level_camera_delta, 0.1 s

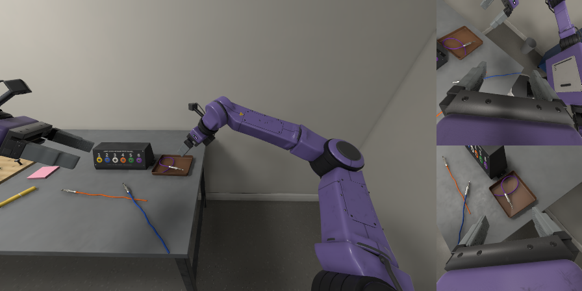R -110 312 486, -56 77 31, 49 0 87, 94. L -328 199 281, 75 62 22, 43 -21 -88, 94. Base. Camera 1281, 0 54 84, 100 0 0

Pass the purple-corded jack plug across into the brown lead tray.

done
